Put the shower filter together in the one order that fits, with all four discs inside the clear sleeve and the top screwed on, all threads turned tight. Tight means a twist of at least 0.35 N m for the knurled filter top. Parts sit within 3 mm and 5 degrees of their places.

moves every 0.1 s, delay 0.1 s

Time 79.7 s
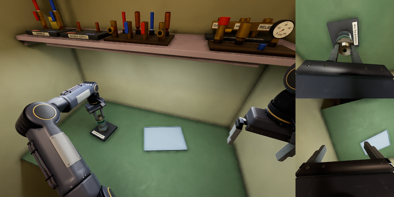C538 R577585297500600500409500541110e580540220 L420651393500600500432500427032e413574317

L500508499
L501508498
L501504498
hold
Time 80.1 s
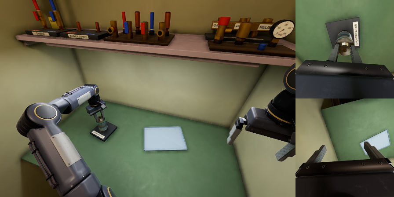C538 R577585297500600500409500541110e580540220 L420654393500600500432500427032e412576317

hold
L501500497500522500500
L501500498500544500500e492508499
L501500498500552500500
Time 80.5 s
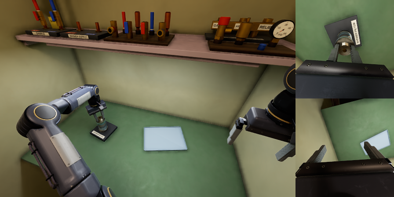C538 R577585297500600500409500541110e580540220 L420655393500600500418500443032e412576317

L501500498500554500500
L501500498500555500500e493510500
L501499498500554500500
L502499498500554500500
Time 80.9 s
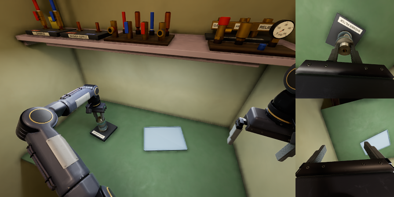C538 R577585297500600500409500541110e580540220 L420655393500600500402500520032e408579317

L502499498500554500500e493510500
L502499498500553500500
L502499498500554500500
L502499498500555500500e495509501
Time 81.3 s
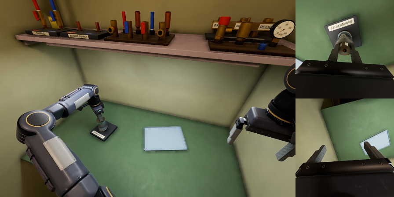C538 R577585297500600500409500541110e580540220 L420655393500600500445500584032e406583316

L502499498500554500500
L502499497500553500500
L503499497500555500500e495510501
L503499497500554500500
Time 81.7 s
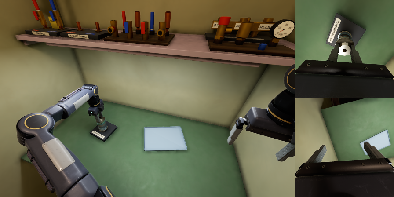C538 R577585297500600500409500541110e580540219 L419655393500600500522500598032e404586316

L503499497500555500500
L502499497500555500500e495510501
L502499496500553500500
L502499496500545500500
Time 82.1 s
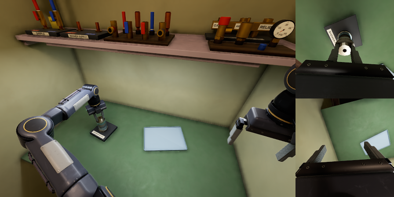C538 R577585297500600500409500541110e580540219 L420655393500600500585500552032e402591316

L502499496500536500511
L502499496500521500500
L502499496499509500500
hold
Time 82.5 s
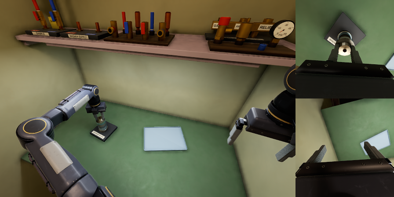C538 R577585297500600500409500541110e580540219 L420655393500600500599500511035e401592316

hold
hold
hold
hold
hold
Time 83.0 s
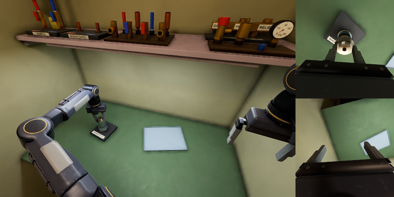C538 R577585297500600500409500541110e580540220 L420655393500600499600500510043e401592317

L500498499501477500500e500500500
L500499499501454500500
L500499499500446500500
L501498499500446500500e504493501
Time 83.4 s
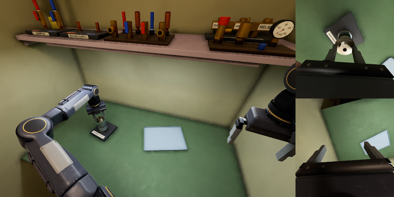C538 R577585297500600500409500541110e580540220 L420655393500600500586500551043e401591317

L501498499500445500500
L501499498500445500500e503493500
L500499499500444500500
L500499499500444500500
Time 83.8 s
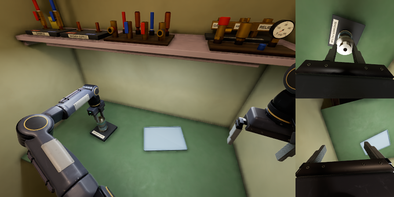C538 R577585297500600500409500541110e580540220 L420655393500600500521500598043e403588316

L500498499500444500500e505493501
L501498499500445500500
L501499499500444500500
L500499499500444500500e506492501
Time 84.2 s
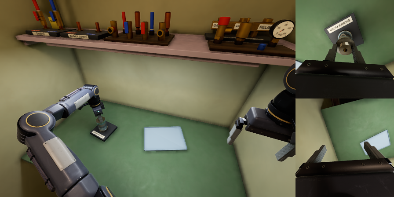C538 R577585297500600500409500541110e580540220 L420655393500600500450500586043e405584317

L500499498500444500500
L500499498500444500500e505493501
L501498499500445500500
L501499499500445500500
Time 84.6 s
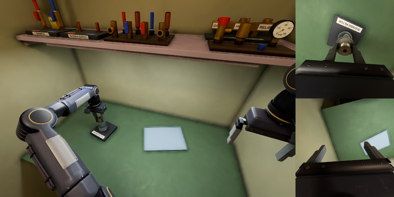C538 R577585297500600500409500541110e580540220 L420655393500600500401500510043e408580317

L501499499500444500500e507493501
L500498498500444500500
L500498499500446500500
L500499499500446500500e507494502
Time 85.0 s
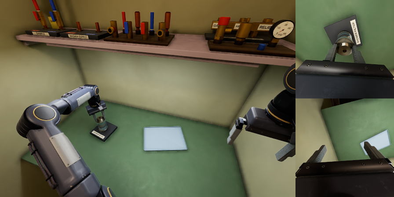C538 R577585297500600500409500541110e580540220 L420655393500600500426500433043e411577317

L501499499500444500500
L500499498500445500500e506494501
L501498499500445500500
L500499499500445500500
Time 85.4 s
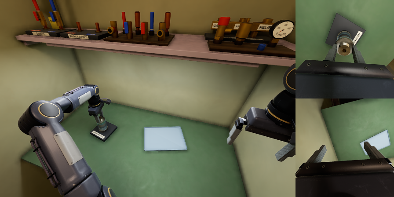C538 R577585297500600500409500541110e580540220 L420655393500600500489500401043e414574318

L501499499500445501500e507495501
L500499498500445501500
L500499498501449500500
L501498499501455500484
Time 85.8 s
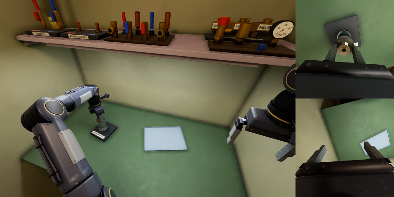C538 R577585297500600500409500541110e580540220 L420655393500600499574500432043e418571319

L501498499500472500500
L500499499500490500500
L501499498500498500500
L502499498
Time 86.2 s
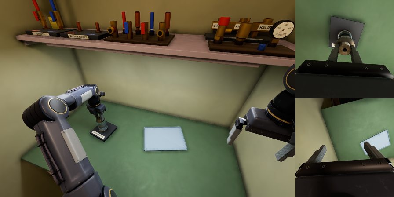C538 R577585297500600500409500541110e580540220 L420655393500600500592500462032e420569319

hold
L502499498500500500494
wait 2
L502499498500524500500e493505499
L502499498500547500500
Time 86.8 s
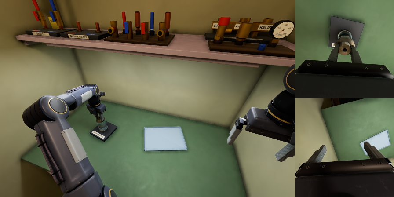C538 R577585297500600500409500541110e580540220 L420655393500600500591500459032e420569319

L502499498500556500500
L502499498500556500500
L502499498500557500500e490509499
L502499498500557500500
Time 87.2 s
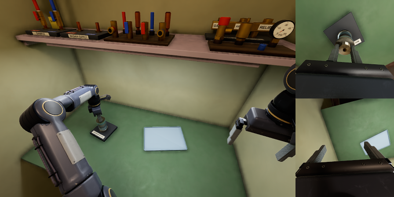C538 R577585297500600500409500541110e580540219 L419655393500600500532500405032e417571318

L502499497500557500500
L502499497500557500500
L502499497499557500500e491510499
L502499497499557500500
